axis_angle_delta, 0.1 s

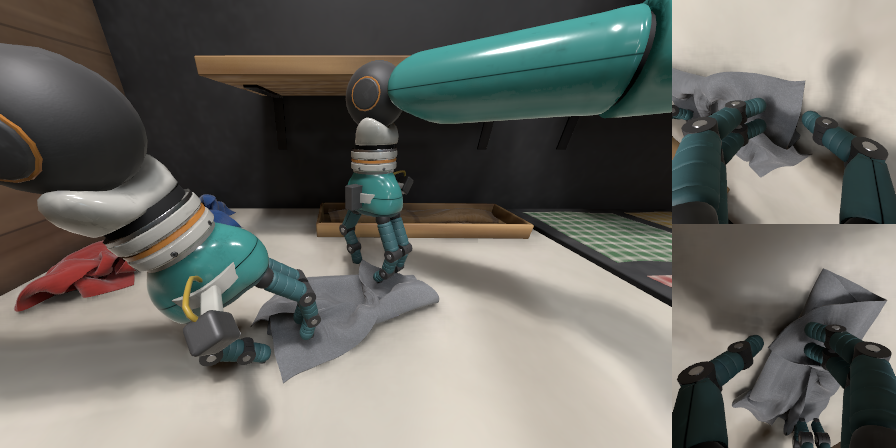R 501 -55 35, -4 -3 -100, -77 -64 5, 40, tips 0 -29 145, 12 28 146, -12 28 147. L 373 61 27, 18 -37 -91, -40 82 -41, 35, tips 0 27 145, 12 -25 147, -12 -25 147. Base. Head 0 25. Camera 200 0 245, 91 0 -42, 0 -100 0

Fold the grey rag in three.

right position: -0.2 -0.1 -0.2; gripper: 4.0; thumb: 0.0 0.0 0.0; index: 0.0 0.1 0.0; middle: 0.0 0.1 0.0
left position: 0.2 -0.4 -0.1; rotation: -0.30 0.46 0.84 0.1; gripper: 3.5; thumb: 0.0 0.0 0.0; index: 0.0 0.1 -0.1; middle: 0.0 0.0 0.0
base: 0.0 0.0 0.0
